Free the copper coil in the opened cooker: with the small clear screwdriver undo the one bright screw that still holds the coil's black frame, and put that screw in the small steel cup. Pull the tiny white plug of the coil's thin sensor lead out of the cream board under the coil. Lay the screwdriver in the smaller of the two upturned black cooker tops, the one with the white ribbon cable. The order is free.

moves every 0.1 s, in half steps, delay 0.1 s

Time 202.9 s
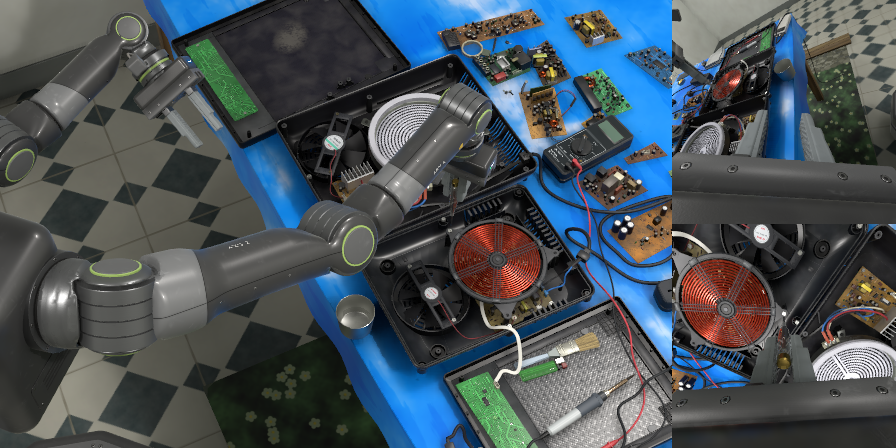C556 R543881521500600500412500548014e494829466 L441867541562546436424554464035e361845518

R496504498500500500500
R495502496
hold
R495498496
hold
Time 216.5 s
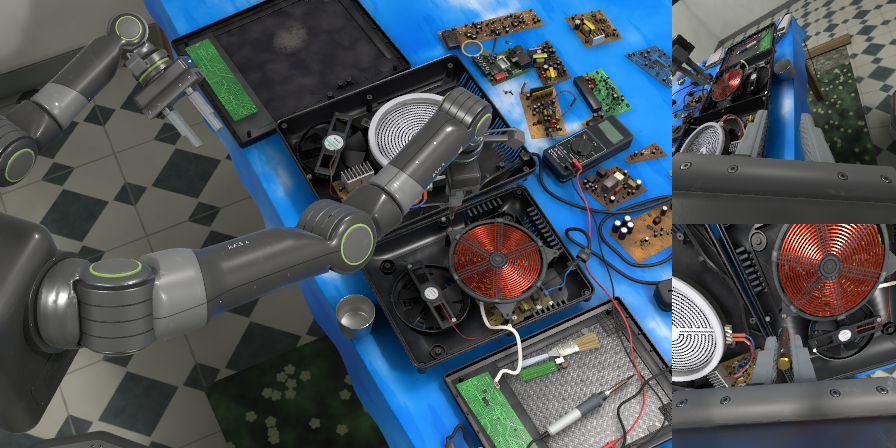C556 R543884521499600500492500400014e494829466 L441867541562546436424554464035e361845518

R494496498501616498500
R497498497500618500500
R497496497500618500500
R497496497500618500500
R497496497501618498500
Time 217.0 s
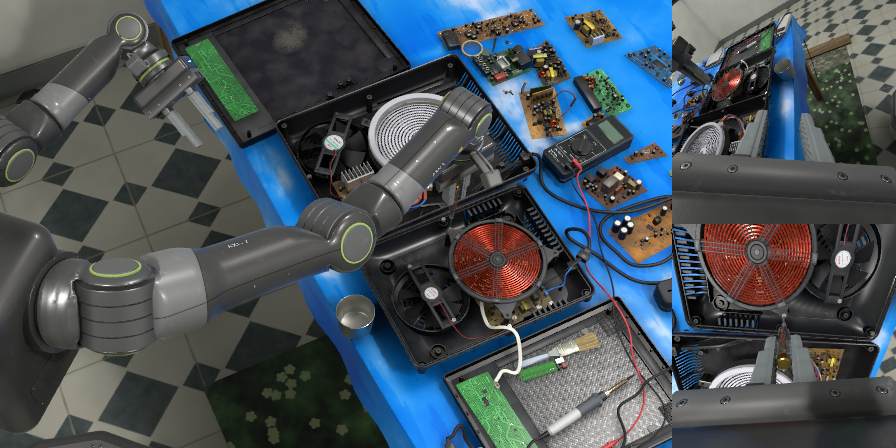C556 R543884521499600500412499453014e493828466 L441867541562546436424554464035e361845518

R495496496501618498500
R495498496500608500500
R497506497500568500500
R494510498500516500500
R493510497500454500500
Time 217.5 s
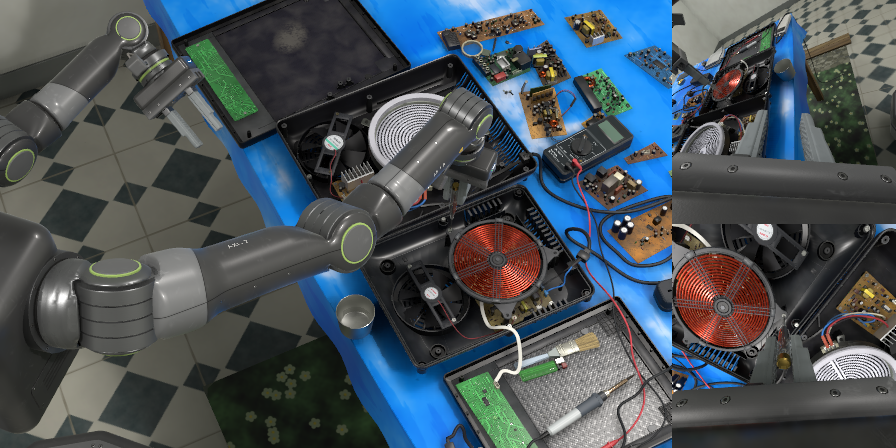C556 R543884521500600500411500546014e493828467 L441867541562546436424554464035e361845518

R493510497500406500500
R494508498500386500500
R494506498500380500500
R495506496502380501500
R495506496502380501500
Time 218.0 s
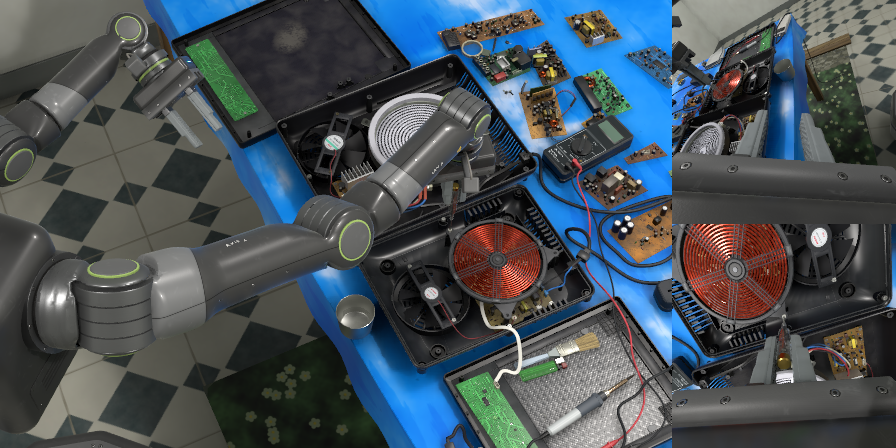C556 R543884521500600499409500458014e493828467 L441867541562546436424554464035e361845518

R495506496502380501500
R495506496500380500500
R495506496500380500500
R495506496500380500500
R495506496502380501500
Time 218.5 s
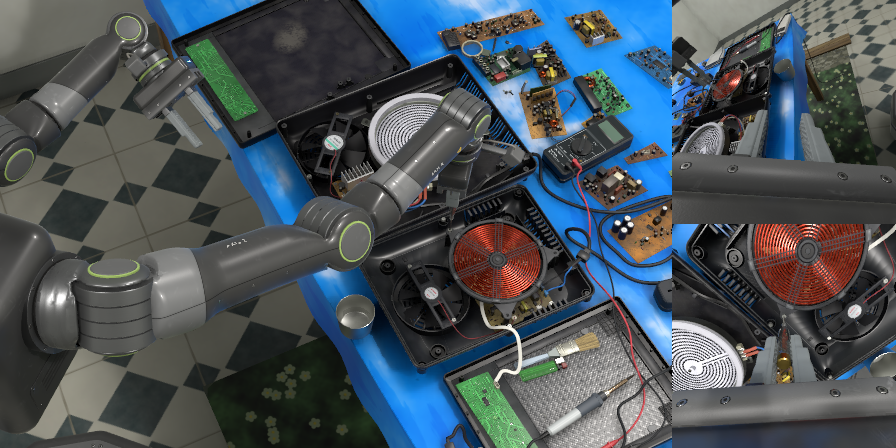C556 R543884521500600499487499401014e493828467 L441867541562546436424554464035e361845518

R495506496502380501500
R495506496502380501500
R495506496501380498500
R495506496501380498500
R497506497500380500500
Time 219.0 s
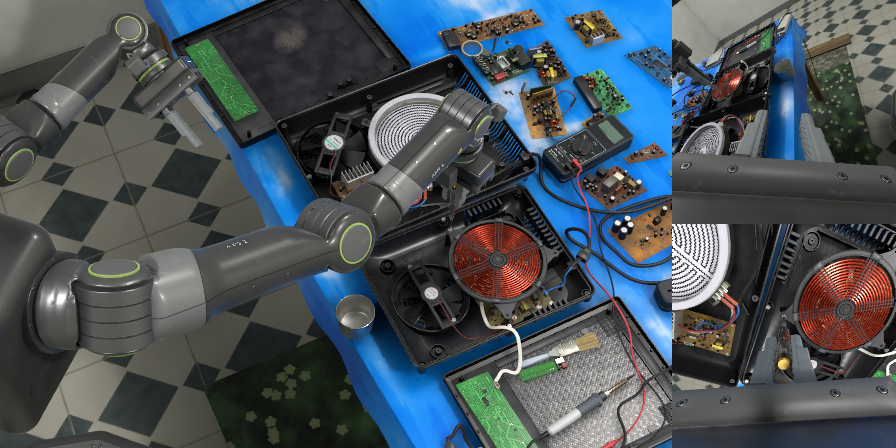C556 R543884521500600500589500455014e493829466 L441867541562546436424554464035e361845518

R497506497500380500500
R497506497502380501500
R497506497502382501500
R496506498500380500500
R496506498500380500500
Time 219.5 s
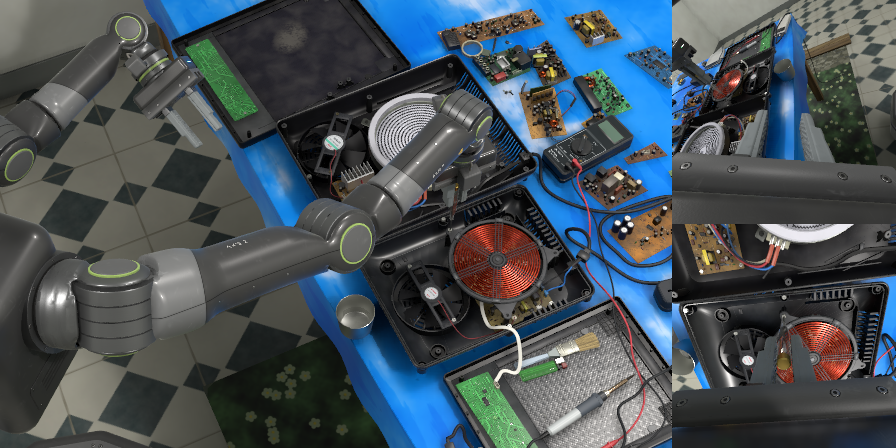C556 R543884521499600500586500550014e494828466 L441867541562546436424554464035e361845518

R496506498500380500500
R494506498503380499500
R494506498503380499500
R494506498502380501500
R496506498500388500500
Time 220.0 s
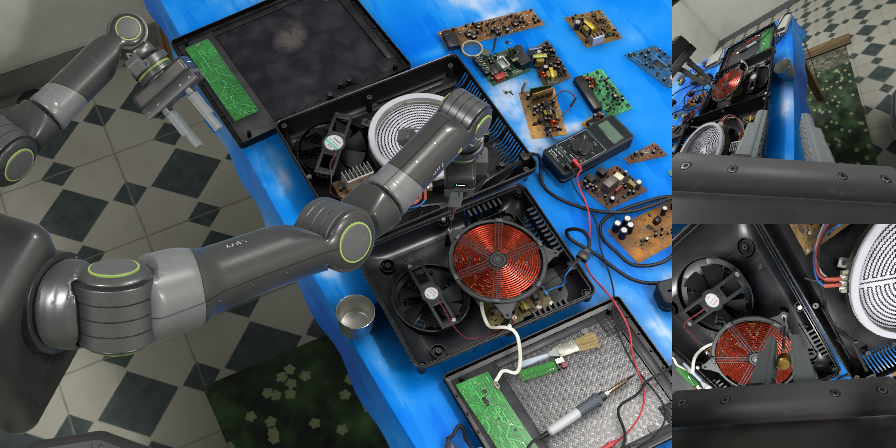C556 R543884521500600500481500598014e493828467 L441867541562546436424554464035e361845518

R494506498500430500500
R494506498500474500500
hold
hold
R495498496
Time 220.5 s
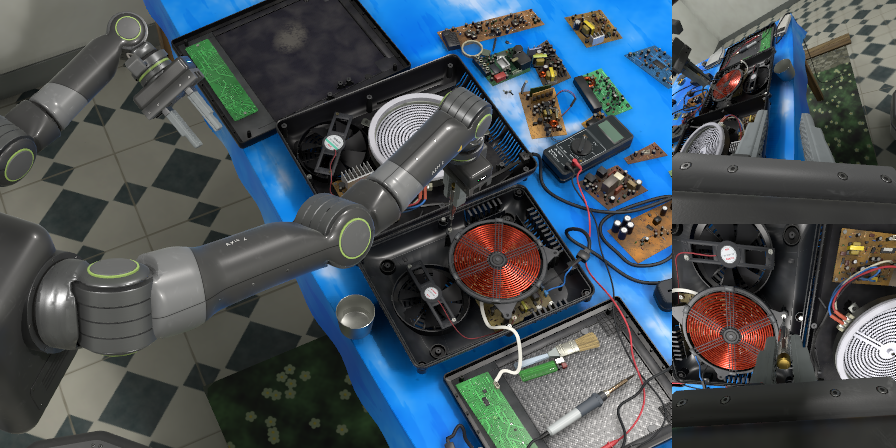C556 R543884521500600499443501582014e493827468 L441867541562546436424554464035e361845518

R495492496503508499500
R495490496503548499500
R495490496500592500500
R495494496500614500500
R495496496500618500500
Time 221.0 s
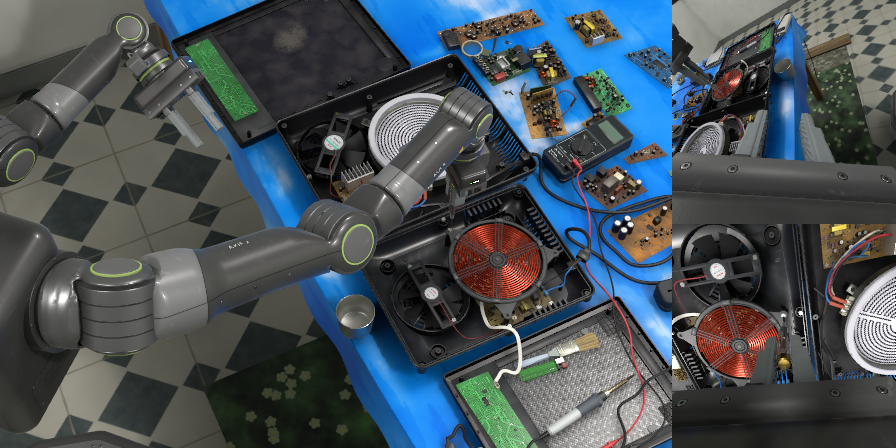C556 R543883521499600500486500599014e494828466 L441867541562546436424554464035e361845518

R493498495500618500500
R493496495500618500500
R493496495498616499500
R495496496498618499500
R493496497500618500500
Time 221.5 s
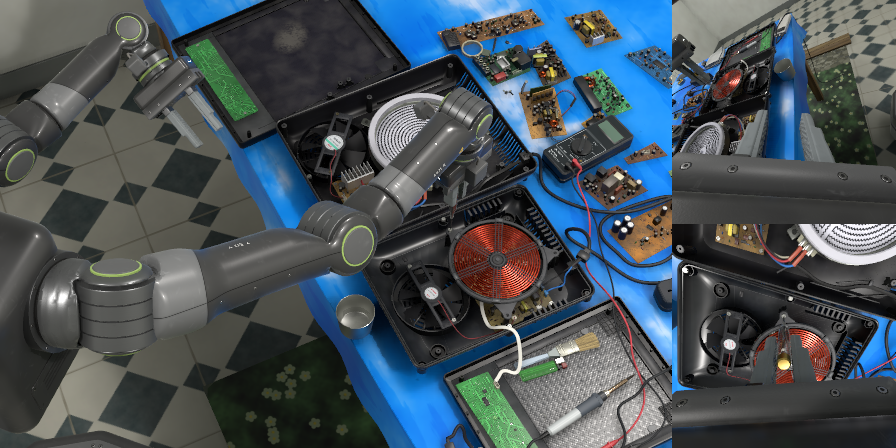C556 R543883521500600500583500556014e494829466 L441867541562546436424554464035e361845518

R493498497500618500500
R495498496500618500500
R494496498500618500500
R495496496500618500500
R494496498500618500500
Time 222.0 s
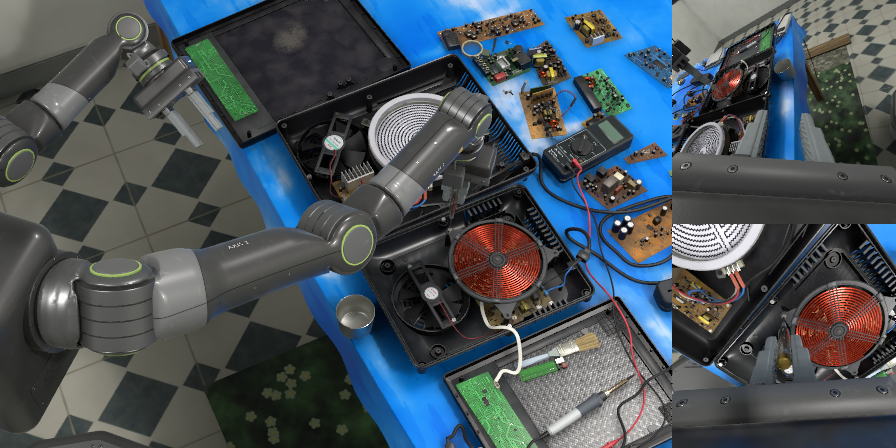C556 R543883521499600500586500449014e494829466 L441867541562546436424554464035e361845518

R494496498500618500500
R494496498501616498500
R494496498501616498500
R494498498500618500500
R494496498500618500500
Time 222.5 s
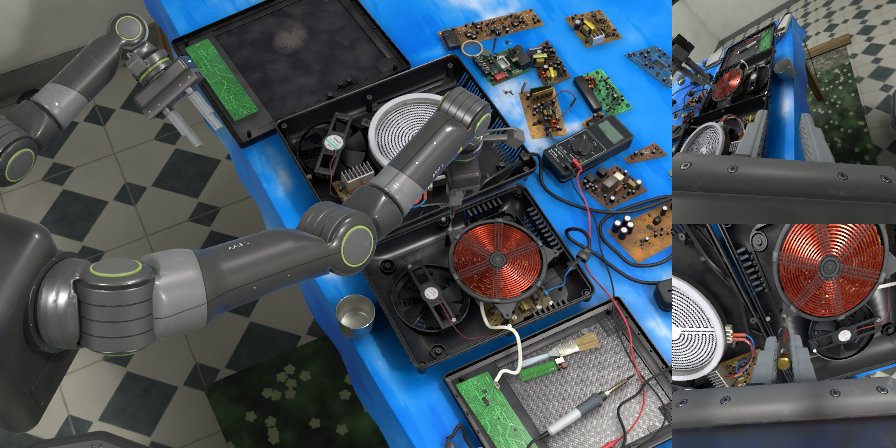C556 R543883521500600500493500400014e494829466 L441867541562546436424554464035e361845518

R494496498500618500500
R497498497500618500500
R497496497500618500500
R495496496501618498500
R497496497501618498500
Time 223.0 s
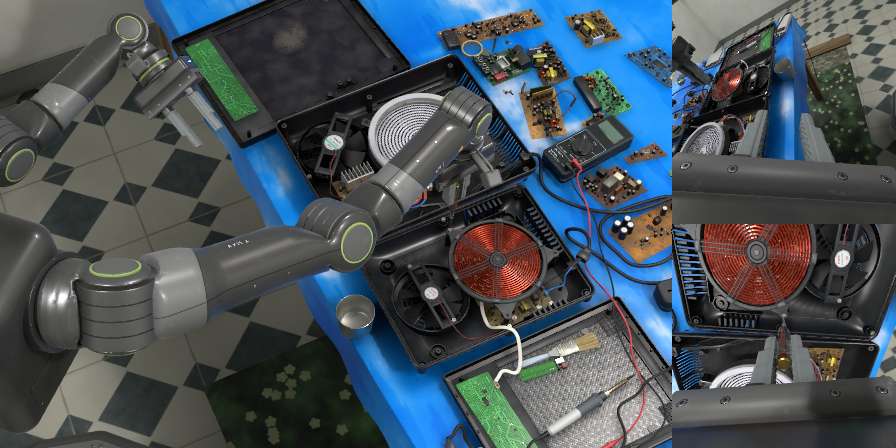C556 R543883521499600500407499464014e494829466 L441867541562546436424554464035e361845518

R497498497500618500500
R496496498500610500500
R494506498500568500500
R495512496500514500500
R493510495500454500500
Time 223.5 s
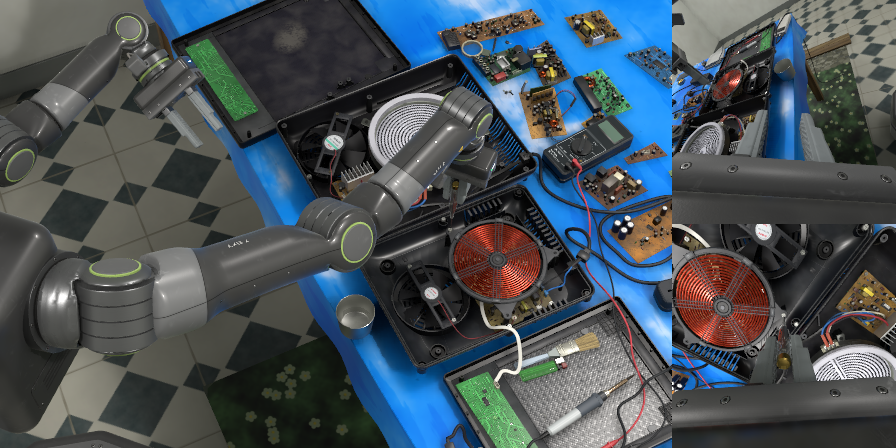C556 R543884521500600500411500546014e493828467 L441867541562546436424554464035e361845518

R493510495500406500500
R493510495500384500500
R493510495500380500500
R493510495500380500500
R493510495500382500500
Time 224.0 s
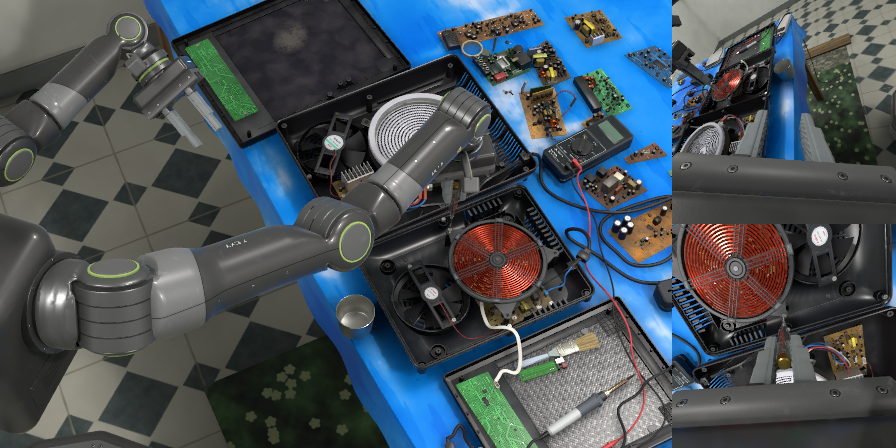C556 R543884521500600500409500458014e493828467 L441867541562546436424554464035e361844518

R494510493500380500500
R494510493499380502500
R494510493497380501500
R494510493498380499500
R494510493500380500500
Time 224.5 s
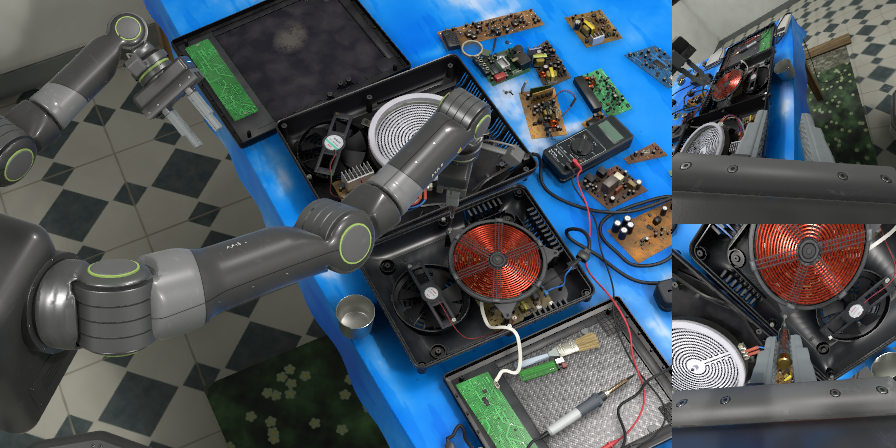C556 R543884521500600500497500400014e493829466 L441867541562546436424554464035e361844518

R494510493499380502500
R496510494497380501500
R496510494498380499500
R494508493498380499500
R496508494498382499500
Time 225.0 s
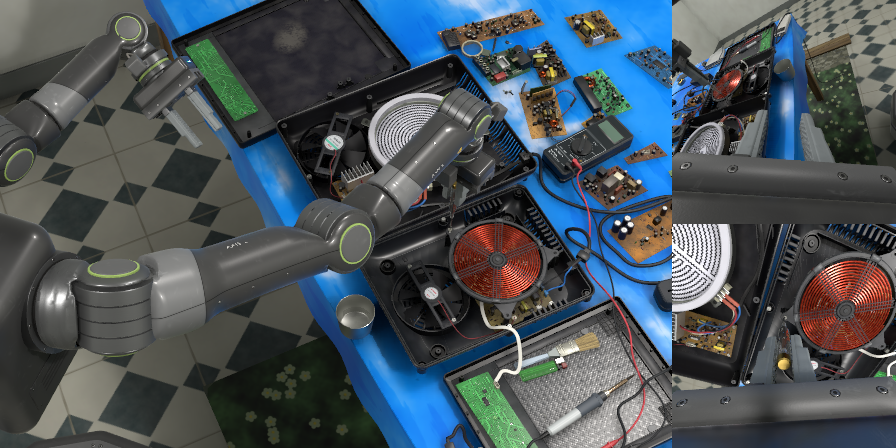C556 R543884521500600501589500454014e493829466 L441867541562546436424554464035e361845518

R496508494497380501500
R496508494498380499500
R496508494498380499500
R496508494500380500500
R496508494500380500500
